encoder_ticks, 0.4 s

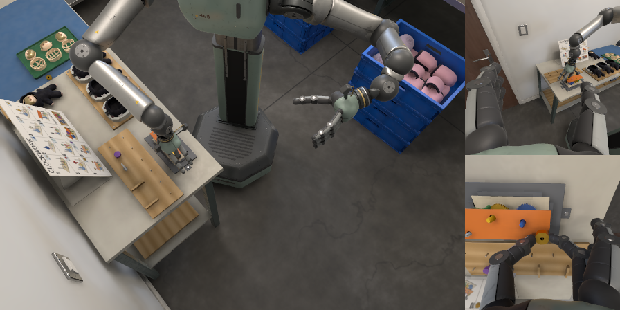R joints 77 29 -104 97 -71 -15 96, 478 -127 885, 1 -1 -100, 49 87 0, 18, tips 0 -19 144, 23 83 143, 0 16 146, -23 87 141. L joints -30 59 57 121 -62 39 145, 438 345 1270, 52 -82 -25, -86 -51 -10, 126, tips 0 76 145, 23 -74 147, 0 -74 147, -23 -74 147. Torso joints 857. Base. Camera 1005 275 2175, -41 -12 -91, -24 97 -1
2922,2373,861,3146,1242,1883,3145,18,0,-19,144,23,83,143,0,16,146,-23,87,141,1704,2714,2695,3428,1340,2487,3701,126,0,76,145,23,-74,147,0,-74,147,-23,-74,147,857,0,0,2048

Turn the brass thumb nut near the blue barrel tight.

2898,2376,897,3141,1214,1867,3351,19,0,-20,144,23,84,142,0,17,146,-23,88,141,1704,2714,2696,3428,1340,2487,3700,126,0,76,145,23,-74,147,0,-74,147,-23,-74,147,858,0,0,2048
